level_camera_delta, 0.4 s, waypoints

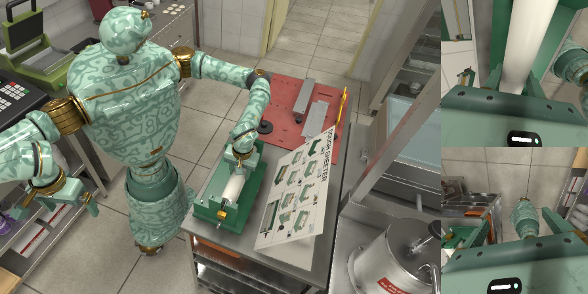R -379 640 340, 0 100 0, -99 0 12, 110. L 81 790 566, 0 100 1, -92 0 39, 47. Base. Camera 1780, 1 75 66, 100 -1 0

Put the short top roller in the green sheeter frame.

R500500500 L500502500499500501523 B500500500
